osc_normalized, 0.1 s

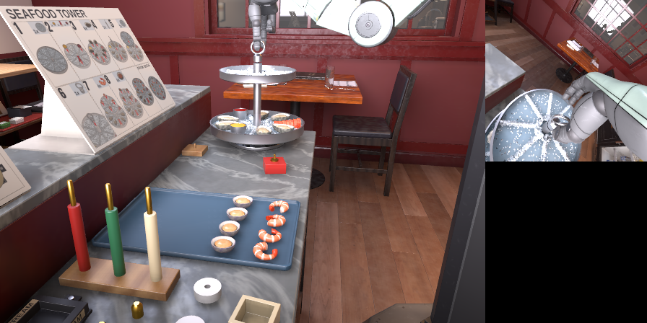R 293 -619 315, 0 -1 -100, -61 -79 0, 69, tips 19 12 149, 31 100 150, 8 100 150, -14 49 80. Base. Camera 959 430 404, -47 -81 -36, -86 50 0

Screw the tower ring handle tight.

[-0.014, -0.020, 0.010, 0.000, 0.000, 0.000, -0.21, 0.000, 0.000, 0.000, 0.000, 0.000, 0.000, 0.000, 0.000, 0.000, 0.000, 0.000, 0.000, 0.000, 0.000, 0.000]
